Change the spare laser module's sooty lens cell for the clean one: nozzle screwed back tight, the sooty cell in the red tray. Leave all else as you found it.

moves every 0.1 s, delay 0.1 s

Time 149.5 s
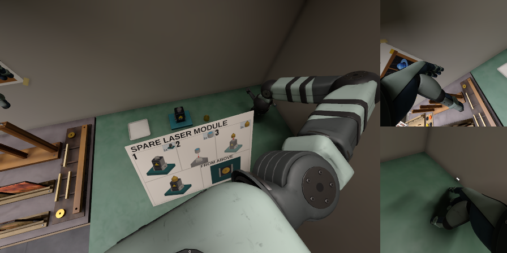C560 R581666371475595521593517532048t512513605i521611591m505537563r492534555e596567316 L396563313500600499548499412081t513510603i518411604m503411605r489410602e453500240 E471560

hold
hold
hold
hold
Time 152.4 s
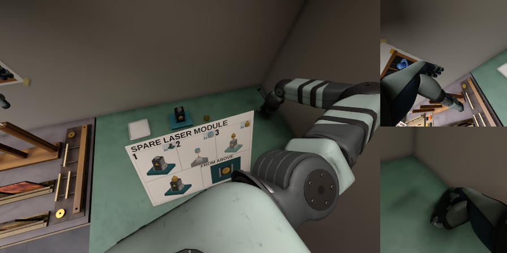C560 R596667374475595520593518532048t513513605i521610592m505537563r492534555e602571310 L396563313500600500548499412081t513510603i518411604m503411605r489410602e453500240 E471560

R498499494
R499499493
R500498493
R500498493
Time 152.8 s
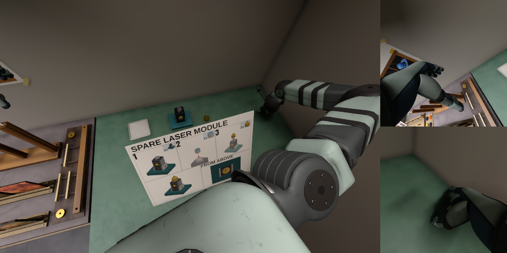C560 R595667372475595520593518532048t513513605i521610592m505537563r492534555e603572307 L396563313500600500548499412081t513510603i518411604m503411605r489410602e453500240 E471560

R501499493
R501499493
R501498493
R501498493
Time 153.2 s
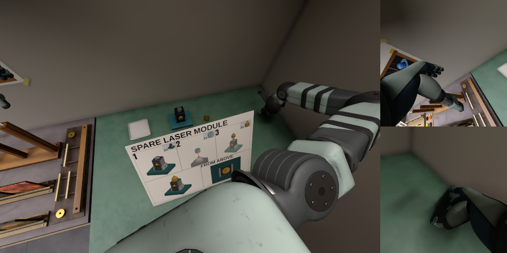C560 R595667370475595520593518532048t513513605i521610592m505537563r492534555e606574304 L396563313500600500548499412081t513510603i518411604m503411605r489410602e453500240 E471560

R502499492
R502499492
R501498492
R500498492
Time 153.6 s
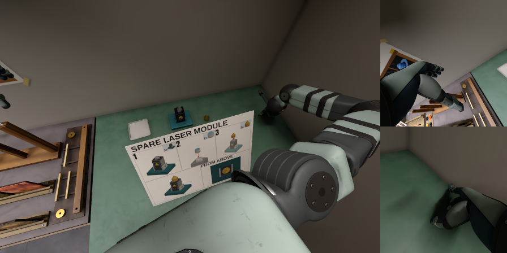C560 R596667367475595520593518532048t513513605i521610592m505537563r492534555e608577299 L396563313500600500548499412081t513510603i518411604m503411605r489410602e453500240 E471560

R500499493
R500499495500500499500
hold
hold
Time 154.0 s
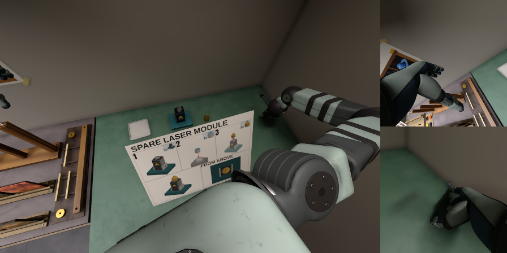C560 R596667365476595520593517532048t513513605i521610592m505537563r492534555e608578298 L396563313500600500548499412081t513510603i518411604m503411605r489410602e453500240 E471560

hold
R496499503
R493499508
R493499513
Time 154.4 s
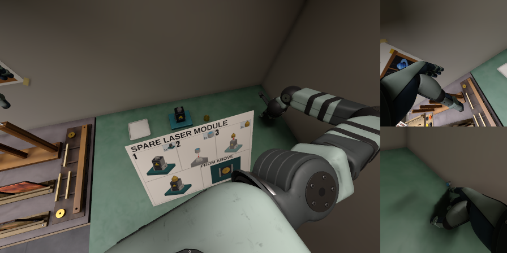C560 R595667366476595520593517532048t513513605i521610592m505537563r492534555e607576302 L396563313500600500548500412081t513510603i518411604m503411605r489410602e452500240 E471560

R496499515
R500499514
R504500510
R507499505
